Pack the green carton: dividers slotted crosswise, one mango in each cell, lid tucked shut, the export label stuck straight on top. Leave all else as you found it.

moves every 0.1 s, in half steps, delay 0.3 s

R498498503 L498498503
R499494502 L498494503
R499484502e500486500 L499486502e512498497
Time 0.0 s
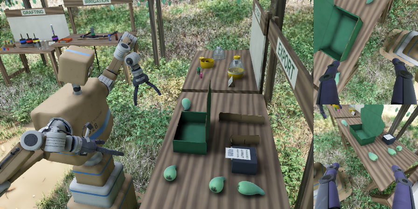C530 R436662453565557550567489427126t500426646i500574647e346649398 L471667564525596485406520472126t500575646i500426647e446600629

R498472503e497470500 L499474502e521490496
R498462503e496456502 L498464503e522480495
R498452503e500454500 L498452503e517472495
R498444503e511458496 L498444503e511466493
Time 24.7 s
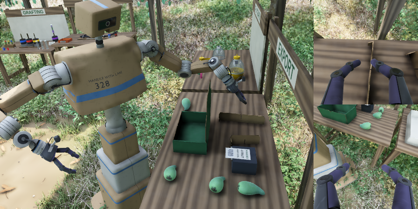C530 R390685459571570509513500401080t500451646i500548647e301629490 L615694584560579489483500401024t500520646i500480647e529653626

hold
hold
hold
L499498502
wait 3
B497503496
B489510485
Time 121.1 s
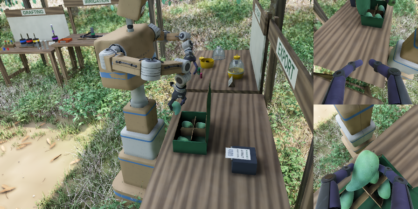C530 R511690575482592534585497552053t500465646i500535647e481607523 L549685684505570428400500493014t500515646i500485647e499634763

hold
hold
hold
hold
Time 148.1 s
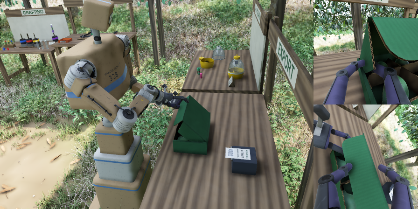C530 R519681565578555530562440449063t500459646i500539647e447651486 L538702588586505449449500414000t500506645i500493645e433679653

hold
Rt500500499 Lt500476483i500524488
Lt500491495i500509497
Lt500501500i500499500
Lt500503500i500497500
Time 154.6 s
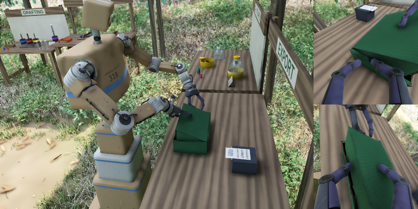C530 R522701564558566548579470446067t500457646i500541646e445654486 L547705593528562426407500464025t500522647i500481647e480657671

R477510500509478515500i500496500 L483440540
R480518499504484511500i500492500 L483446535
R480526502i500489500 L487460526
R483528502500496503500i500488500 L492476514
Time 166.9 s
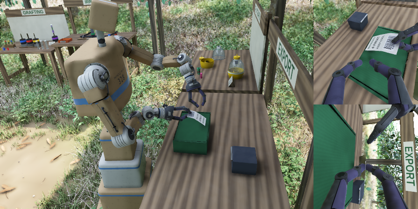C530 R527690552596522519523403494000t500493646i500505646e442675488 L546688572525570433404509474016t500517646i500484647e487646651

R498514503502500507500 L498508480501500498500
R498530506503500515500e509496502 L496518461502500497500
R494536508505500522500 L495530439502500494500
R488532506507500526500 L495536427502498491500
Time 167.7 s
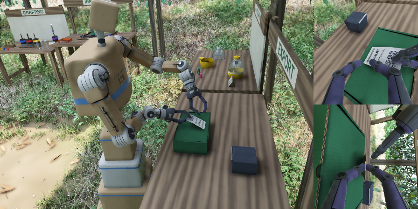C530 R525699554590539520542410489000t500493646i500505646e443674488 L546697557528570435405514474016t500517646i500484647e486650641

R493506502503498510500 L494530485
R496500499502500504500 L497520495500500497500
L497516500
L498514503
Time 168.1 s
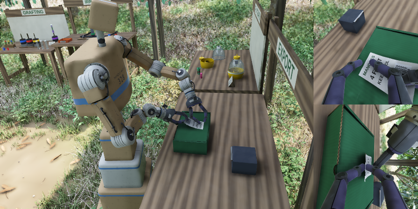C530 R523703555584550522554417486000t500493645i500505646e442674487 L545705550529570435405515473016t500517646i500484647e484652634

R497498500 L498512503
hold
hold
hold
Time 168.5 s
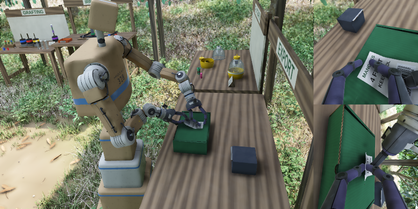C530 R522703554584550522554417485000t500493646i500505646e442674487 L545707550530569434405516474015t500515645i500484647e484653634

R500494500t500504498i500494497
R502492501t500499500i500499500
R503492500t500498500i500502500 Lt500502502
R501492498t500496500i500504500 Lt500503502
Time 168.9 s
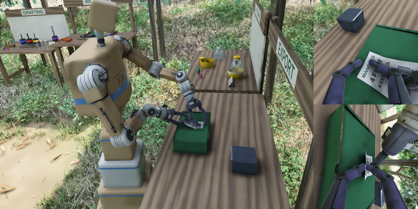C530 R523703554584550522554417485000t500493646i500505646e442674487 L545707550529569434405515474015t500515645i500484647e484653634

R498494499t500492500i500510500
R494496501t500491500
R490496503t500492500i500506500
R486496504 Lt500504502
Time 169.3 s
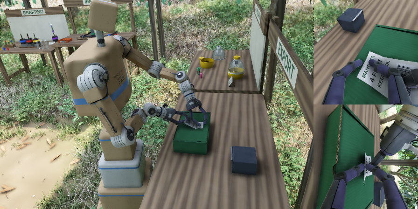C530 R523702554583550522554417485005t500488646i500509646e443674487 L545707550529569434405515474015t500515646i500484647e484653634

R483496505t500498499
R482496506t500500499
R481496508t500502499
R481496508t500503499
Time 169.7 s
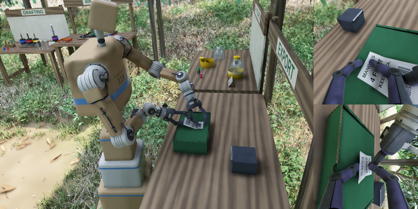C530 R522702554584550521554417485019t500479647i500515646e442675488 L545706550529569434405515474016t500516646i500484647e484653634

hold
Rt500503498
Rt500503498
Rt500504498
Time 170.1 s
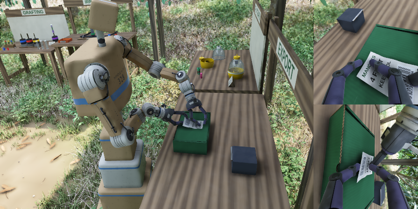C530 R521702555584550521553417485018t500480647i500515646e441675488 L545706550529569434405515474016t500517646i500484647e484653634

hold
R489494504
R486496504
Rt500502499
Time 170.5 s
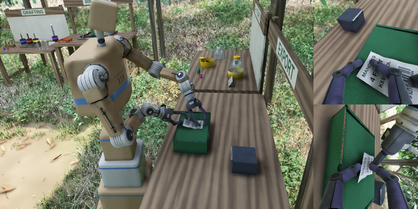C530 R521702555584550522554417486016t500483646i500515646e441675488 L545706550529569434405515474016t500517646i500484647e484653634

R488496506
Lt500502502
Rt500501500
Rt500500501
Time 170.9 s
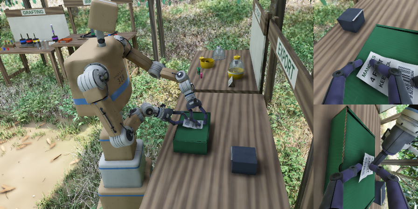C530 R520702555584550522554417486015t500484645i500515646e441675488 L545706550529569434405515474016t500517646i500484647e484653634

hold
R501498498
R502498501
Re508498499 Lt500504502
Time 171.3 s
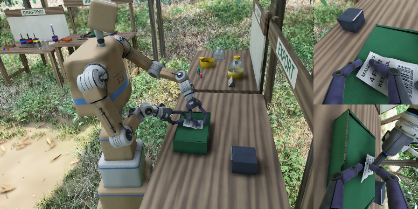C530 R519702556583550522554417485014t500484646i500515646e441675489 L545706550529569434405515474015t500516646i500484647e484653634

hold
Lt500504501
hold
Re519492492 Lt500505501
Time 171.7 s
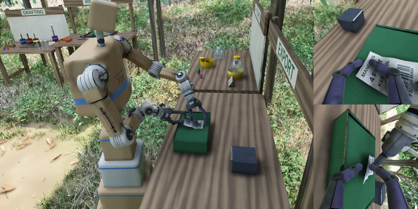C530 R519702556583551522554417486014t500484646i500515646e442675488 L545706550529569434405515474015t500516646i500484647e484653634

Re552476483
Re576462479
Re582454484
Re582448491 Lt500504502
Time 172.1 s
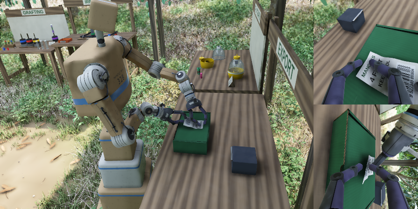C530 R519701556584550522554417485014t500484646i500515646e446673487 L545707550530569434405515474016t500516646i500484647e484653634

Re578444498 L496510502
Re573440505
Re567438510
Re561436513
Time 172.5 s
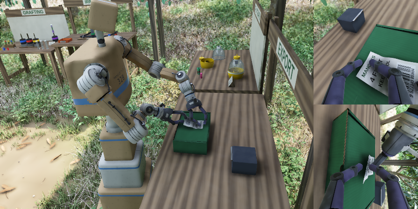C530 R519702556584550522553417485014t500484646i500515646e463663485 L545707550530569434405515473016t500516646i500484647e484653634

Re554436515
Re550438514
Re540444511 Lt500505503
Re532448508
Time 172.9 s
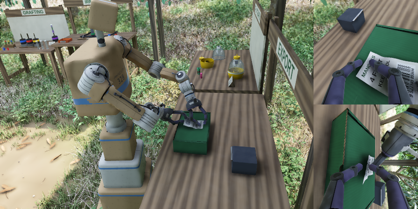C530 R520702556584550522553417485014t500484646i500515646e476650488 L545707550530569434405515474016t500516646i500484647e484653634

Re523454503
Re517462501
Re514468498
R488496498e512472502
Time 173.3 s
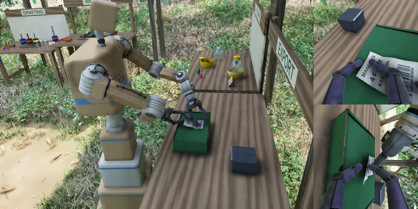C530 R520701556584550522553417486014t500484646i500515646e483638492 L545706550530569434405515474016t500516646i500484647e484653634

R473494496e508476512
R460486486e511464522
R453478463e515440510 Lt500506501
R458468441e516432490
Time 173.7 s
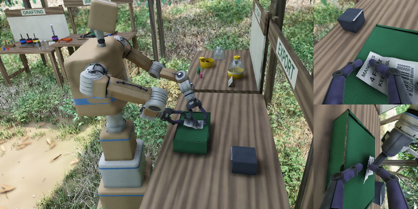C530 R517701556584550522554417486014t500484646i500515646e486631495 L545706550530569434405515474016t500516647i500484647e484653634

R464458423e511438470
R468456418e506446454
R472456419e501460444
R478462429e497470446
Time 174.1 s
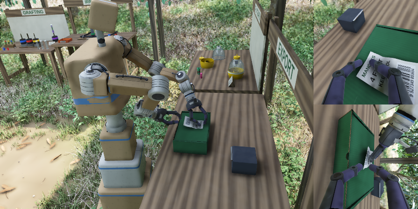C530 R509695545584550523554417486014t500484646i500515646e490617496 L545707550530569434405515473016t500517646i500484647e484653634

R481470444497504500500
R487478464
R494488485
hold
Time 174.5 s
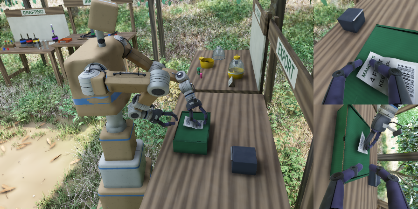C530 R504688531583550522554417486014t500484646i500515646e490610487 L545707550530569434405516473016t500517646i500484647e484653634

Lt500505503
hold
hold
R498498499 L496498502
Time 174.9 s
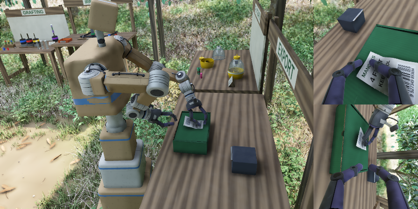C530 R504686529584551521554417486014t500484646i500515646e489609485 L545707550530569434405516473016t500517646i500484647e484653634

L495486503t500505502
L481478511
L465478521t500499499
L456494524t500497498
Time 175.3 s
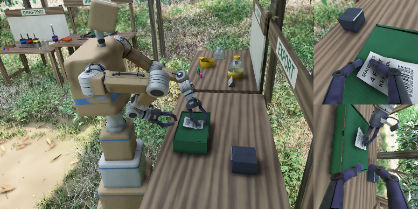C530 R504686529584551521554417486014t500484646i500515646e489609485 L545706550529570435405515474019t500519648i500484647e484653635

L459508516t500496498
L474518507e490510513
L490520503
L497512500
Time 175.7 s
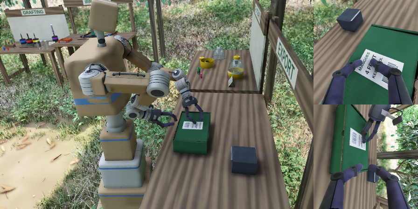C530 R504686529584551521554417486014t500484646i500515646e489609485 L538705554530570435405516473017t500518646i500484647e480657641

L497502500
L499492502
L495482503t500501501
L481476505
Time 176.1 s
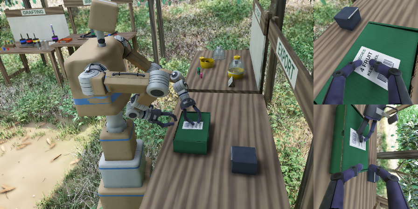C530 R504686529584551521554417486014t500484646i500515646e489609485 L536707554530569434405516473015t500516645i500484647e479658642

L463482509
L454496512
L454510512
L471518508
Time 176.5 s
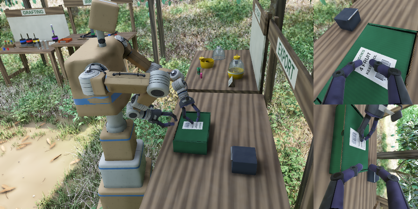C530 R504686529584551521554417486014t500484646i500515646e489609485 L533704555530570435405516473016t500517646i500484647e478659645

L488520503
L497512500
hold
Lt500501500
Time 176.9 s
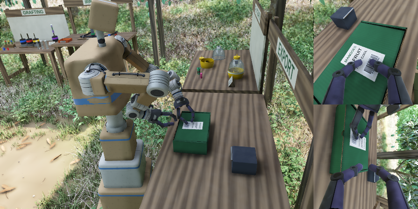C530 R504686529584551521554417486014t500484646i500515646e489609485 L527707557530570435405516473016t500516646i500484647e474662648

hold
Rt500493500i500506500 L502500501t500508500i500494500
Rt500482500i500518500 L499486502t500522500i500483500
L499468502t500524500
L498446503t500516500
L497436510500498503500t500502500
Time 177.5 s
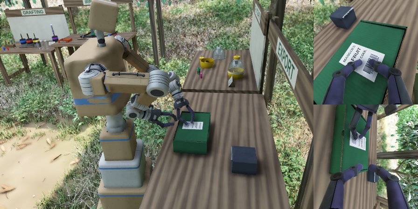C530 R504686529584551521554417486021t500481646i500518646e489609485 L527707557530570435405516473020t500518645i500481647e474662648

L499438540499496504500t500496501
L504444575499496507500e515470555
L505448596498496509500
L506450599498496509500t500499500
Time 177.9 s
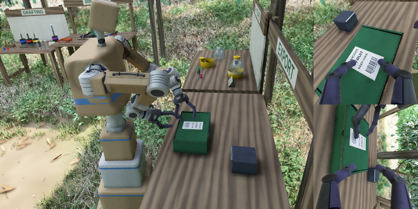C530 R504686529584551521554417486050t500467646i500533646e489609485 L527697558530570435405515473053t500537646i500467647e476659650

L505452593497496508500
L506452586497496508500e502452571
L504462569499496507500e503454561
L503470554
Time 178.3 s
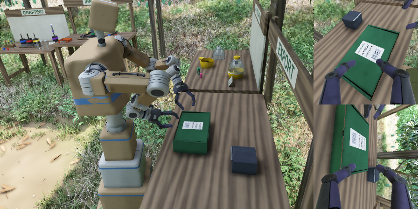C530 R504686529584551521554417486050t500467646i500533646e489609485 L528687577529570435405510469050t500534646i500467647e477653664

L499484527500500503500
L498492509499500502500
hold
hold
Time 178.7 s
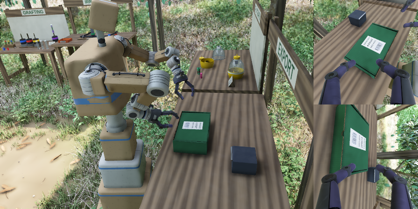C530 R504686529584551521554417486050t500467646i500533646e489609485 L529680591528571435406506466050t500534646i500467647e477646674

L498496499
hold
hold
hold
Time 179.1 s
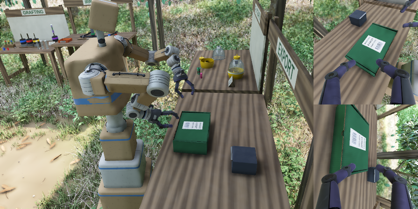C530 R504686529584551521554417486050t500467646i500533646e489609485 L529680591527571435406505466050t500534646i500467647e477646674

hold
hold
hold
hold
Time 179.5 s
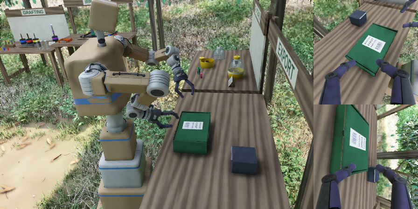C530 R504686529584551521554417486050t500467646i500533646e489609485 L529680591527571435406505466050t500534646i500467647e477646674

hold
hold
hold
hold
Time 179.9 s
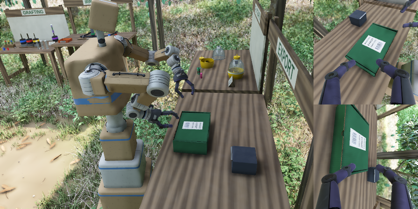C530 R504686529584551521554417486050t500467646i500533646e489609485 L529680591527571435406505466050t500534646i500467647e477646674

done
